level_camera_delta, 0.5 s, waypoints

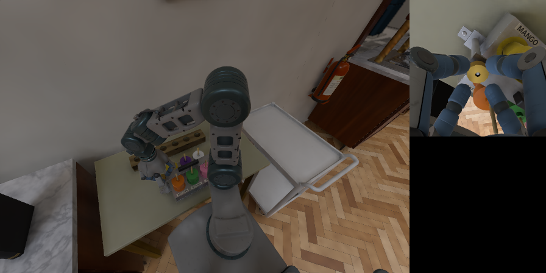R -184 611 310, 5 100 3, 93 -6 36, 33, tips 0 -26 157, 26 0 157, 0 26 157, -26 0 157. Base. Camera 755, 0 76 65, 100 0 0

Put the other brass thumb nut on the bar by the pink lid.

R465474545499446501503t500499501i501500500m500501500r499500500 B500500500
